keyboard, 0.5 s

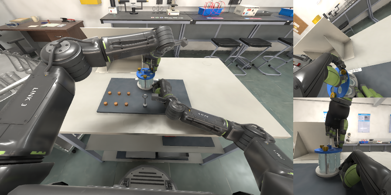R 42 399 452, -52 57 64, 35 -54 76, 0, tips 21 44 81, 17 51 125, 6 43 74, -10 41 66, -22 39 60. L 36 313 501, -2 100 8, 30 9 -95, 20, tips 15 -29 124, 24 -64 125, 7 -65 126, -10 -40 65, -21 -39 59. Base. Head 2 48. Camera 1275, 0 74 67, 100 0 0

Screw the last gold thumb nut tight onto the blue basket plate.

L> d1 q32 x9 thumb 0 1 0 index 0 9 0 middle 0 3 -1
